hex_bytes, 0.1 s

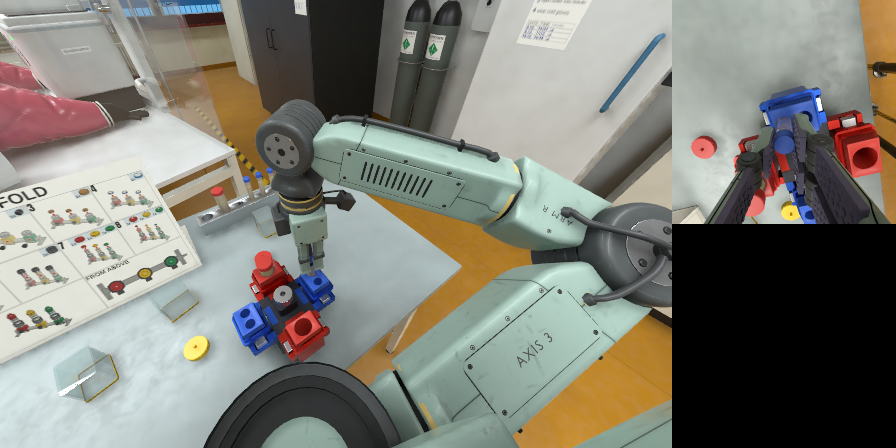R -51 379 273, 0 100 0, 36 0 -93, 16. Base. Head -17 46. Camera 549, 0 72 70, 100 0 0

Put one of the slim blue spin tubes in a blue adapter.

808803837800800800FFF800800800800800
